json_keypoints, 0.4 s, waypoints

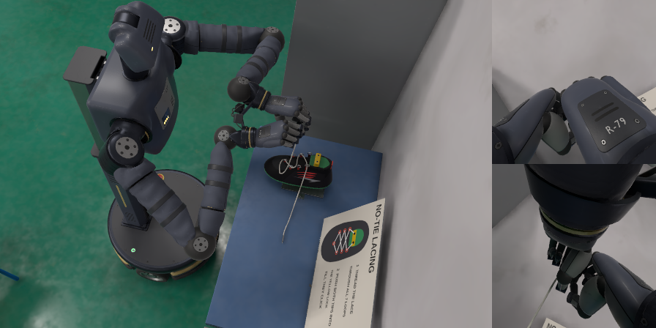R 552 -40 454, 88 18 -43, 44 0 90, 0, tips 17 38 106, 19 52 108, 6 45 64, -10 42 57, -22 42 52. L 550 -19 452, 65 -16 -74, -75 1 -66, 0, tips 18 -36 105, 19 -53 107, 6 -44 73, -10 -40 65, -21 -39 59. Base. Camera 519 -818 1637, -8 48 -87, 97 23 4
{"right": {"points": [445.9, -61.8, 506.2, 547.5, -40.3, 445.4, 556.3, -40.2, 463.4], "thumb": [17.5, 37.5, 105.8], "index": [19.0, 51.7, 108.2], "middle": [6.3, 44.6, 64.1], "ring": [-10.0, 42.5, 57.2], "little": [-21.8, 41.8, 51.7]}, "left": {"points": [471.4, 0.9, 540.8, 542.5, -18.7, 445.5, 557.4, -18.8, 458.8], "thumb": [17.9, -36.4, 105.1], "index": [19.4, -53.0, 106.7], "middle": [6.3, -43.6, 72.8], "ring": [-9.7, -40.3, 64.7], "little": [-21.2, -38.9, 58.8]}, "base": [0.0, 0.0, 0.000]}

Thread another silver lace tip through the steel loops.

{"right": {"points": [445.8, -62.6, 506.0, 547.5, -41.0, 445.2, 556.3, -40.9, 463.2], "thumb": [17.6, 40.4, 104.2], "index": [19.1, 49.4, 107.0], "middle": [6.3, 44.6, 64.3], "ring": [-10.1, 42.6, 57.2], "little": [-21.3, 41.7, 51.0]}, "left": {"points": [471.2, 2.7, 540.0, 542.4, -18.7, 445.3, 557.3, -18.8, 458.6], "thumb": [18.2, -39.1, 103.7], "index": [19.5, -49.8, 106.0], "middle": [6.3, -43.6, 68.5], "ring": [-9.6, -40.3, 60.4], "little": [-20.8, -38.9, 54.2]}}
